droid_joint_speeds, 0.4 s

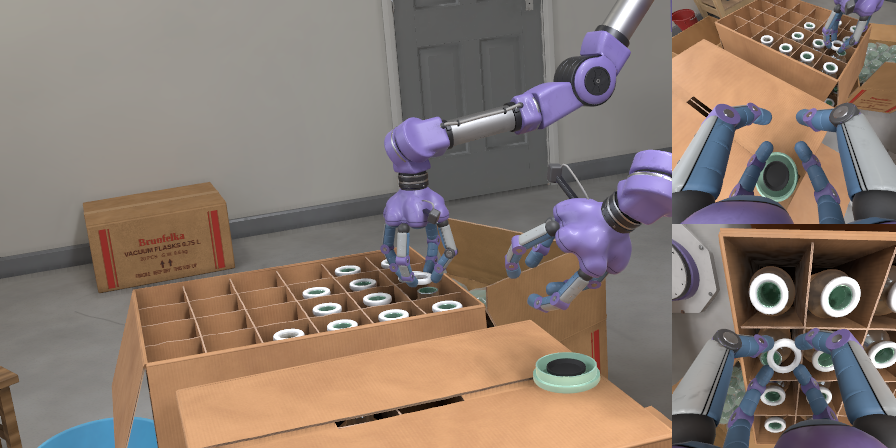R joints 35 -7 50 26 -101 79, 676 -168 697, 2 2 -100, 73 -68 0, 48, tips 0 -33 179, 35 0 179, 0 35 179, -36 0 178. L joints 5 28 88 94 -79 94, 620 288 820, 44 -63 -64, -32 -78 54, 55, tips 0 37 179, 37 0 178, 0 -37 179, -37 0 179. Camera 1206 1658 1356, -19 -94 -27, -97 23 -10

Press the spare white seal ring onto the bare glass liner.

[-0.19, 0.11, 0.19, 0.08, 0.01, -0.08, 0.83, 0.000, 0.000, 0.000, 0.000, 0.000, 0.000, 0.000, 0.000, 0.000, 0.000, 0.000, 0.000, 0.00, 0.00, 0.00, 0.00, 0.00, 0.00, 0.72, 0.000, 0.000, 0.000, 0.000, 0.000, 0.000, 0.000, 0.000, 0.000, 0.000, 0.000, 0.000]
